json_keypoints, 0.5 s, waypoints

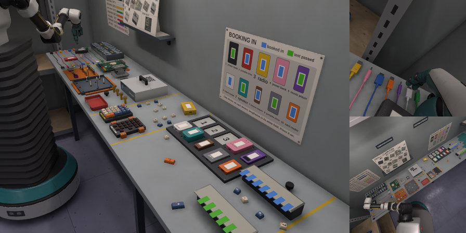R 639 -220 92, 0 -1 -100, 94 33 0, 91, tips 15 -6 124, 24 100 126, 7 100 125, -10 40 66, -22 39 60. Base. Camera -1471 -905 634, 87 -2 -49, -2 -100 1
{"arm": {"points": [639.5, -218.9, 211.8, 586.8, -238.2, 92.0, 691.8, -201.2, 91.6], "thumb": [14.9, -6.4, 124.3], "index": [23.8, 99.7, 125.9], "middle": [6.5, 100.0, 125.4], "ring": [-9.7, 40.0, 66.0], "little": [-21.6, 38.9, 59.9]}, "base": [0.0, 0.0, 0.000]}

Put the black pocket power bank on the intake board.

{"arm": {"points": [637.9, -222.4, 212.4, 584.7, -241.2, 92.6, 690.5, -204.0, 92.2], "thumb": [14.8, -6.9, 124.3], "index": [23.8, 100.2, 125.7], "middle": [6.5, 99.9, 125.4], "ring": [-9.8, 40.3, 65.8], "little": [-21.4, 39.0, 58.5]}, "base": [-0.8, -0.9, 0.000]}
